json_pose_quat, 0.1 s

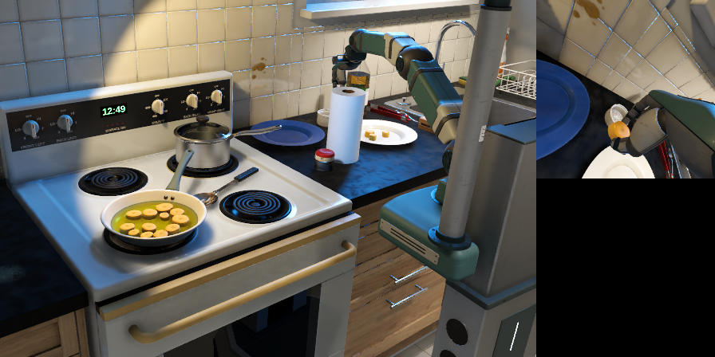R 807 -210 163, 0 -2 -100, 96 -27 1, 16, tips 15 25 125, 15 70 125, 6 43 65. Base. Camera -722 1067 725, 76 -49 -42, -53 -85 4
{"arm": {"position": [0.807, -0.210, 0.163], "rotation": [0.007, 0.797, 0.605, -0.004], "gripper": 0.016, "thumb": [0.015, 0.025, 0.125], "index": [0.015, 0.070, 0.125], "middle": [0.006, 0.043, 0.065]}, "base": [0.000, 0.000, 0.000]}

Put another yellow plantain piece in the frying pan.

{"arm": {"position": [0.804, -0.155, 0.179], "rotation": [0.007, 0.778, 0.629, -0.004], "gripper": 0.002, "thumb": [0.015, 0.032, 0.123], "index": [0.016, 0.063, 0.124]}}
